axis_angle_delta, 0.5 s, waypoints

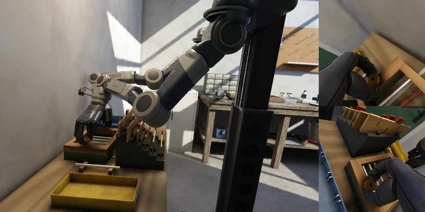R 540 -24 87, 0 0 -100, -65 76 0, 21, tips 15 28 124, 24 64 125, 6 65 125, -11 43 56, -22 42 51. L 534 175 87, 0 0 -100, -17 -99 0, 22, tips 14 -28 124, 24 -66 125, 6 -66 125, -10 -43 56, -22 -42 51. Base. Camera 209 765 369, 9 -97 -21, -99 -10 7

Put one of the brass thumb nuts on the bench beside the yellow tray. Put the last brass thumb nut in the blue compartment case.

right position: -0.3 -0.7 2.1; rotation: -0.01 0.02 -1.00 2.5; gripper: 0.7; thumb: 0.1 1.4 -0.4; index: -0.1 -0.8 -0.2; middle: -0.1 -0.7 -0.2; ring: 0.0 0.0 0.0; little: 0.0 0.0 0.0
left position: 0.0 0.5 1.9; rotation: -0.01 0.02 -1.00 3.0; gripper: 0.7; thumb: 0.0 -0.8 -0.2; index: -0.1 0.4 -0.1; middle: 0.0 0.4 -0.1; ring: 0.0 0.0 0.0; little: 0.1 0.1 0.1
base: 0.0 0.0 0.0
